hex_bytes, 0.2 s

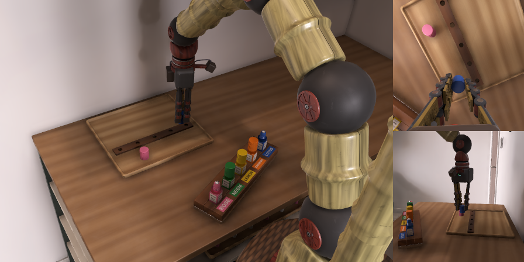R -16 768 991, -1 100 0, -18 -1 98, 25. Base. Camera 878, 3 65 76, 100 -4 0

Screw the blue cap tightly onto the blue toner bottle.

5BB6C87407FE8034F6DAD800800800
